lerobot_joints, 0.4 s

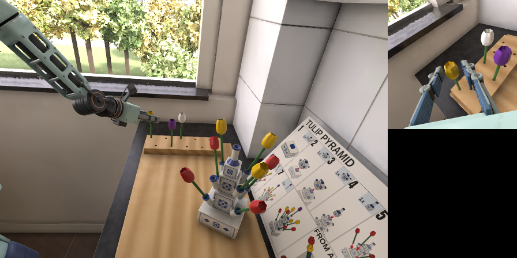R joints -41 24 -20 126 -32 -33 -153, 572 300 1060, 68 53 -51, 61 -79 0, 44. Torso joints 389. Base. Camera 447 -464 1468, 33 80 -51, 94 -34 8
{"j1.pos": -40.8, "j2.pos": 23.9, "j3.pos": -19.6, "j4.pos": 125.8, "j5.pos": -32.2, "j6.pos": -33.0, "j7.pos": -152.9, "grip.pos": 32, "t1.pos": 389.4, "forward.pos": 0.0, "left.pos": 0.0, "turn_left.pos": 0.0}

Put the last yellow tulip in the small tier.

{"j1.pos": -40.8, "j2.pos": 23.9, "j3.pos": -19.6, "j4.pos": 125.7, "j5.pos": -32.1, "j6.pos": -33.0, "j7.pos": -153.0, "grip.pos": 13, "t1.pos": 389.4, "forward.pos": 0.0, "left.pos": 0.0, "turn_left.pos": 0.0}
